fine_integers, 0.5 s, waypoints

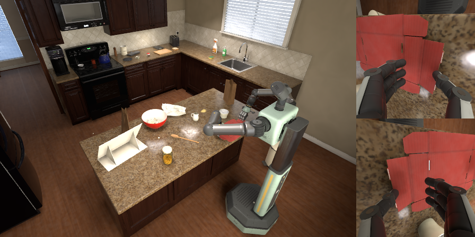R 475 -240 975, -1 41 -91, -1 91 41, 55, tips 0 -45 147, 23 27 147, 0 28 147, -23 28 146. L 469 112 975, 1 -42 -91, 0 91 -42, 55, tips 0 45 147, 23 -28 146, 0 -28 146, -23 -28 146. Base. Camera -490 1450 2303, 63 -51 -59, -63 -78 0
47534,-24032,97455,173,-30646,-6550,5507,0,-4508,14680,2303,2747,14663,0,2769,14686,-2303,2769,14637,46866,11192,97501,-84,30625,-6779,5518,0,4497,14667,2303,-2804,14619,0,-2792,14637,-2303,-2789,14614,0,0,0

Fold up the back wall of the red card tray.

47475,-23897,97432,114,-30635,-6617,3706,0,-2861,14599,2303,2737,14687,0,2772,14636,-2303,2754,14661,46841,11038,97509,54,30607,-6782,3534,0,2777,14464,2303,-2808,14614,0,-2797,14631,-2303,-2795,14608,-5,-36,-1
